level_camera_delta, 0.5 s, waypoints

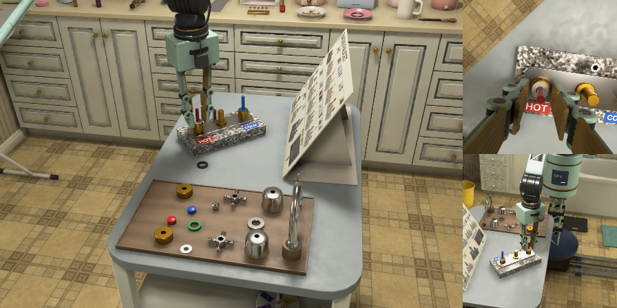R -114 671 1183, 0 100 0, 87 0 49, 35. Base. Camera 765, -1 56 83, 100 3 0

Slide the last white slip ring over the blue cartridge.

R500429485499503500500 B500500500
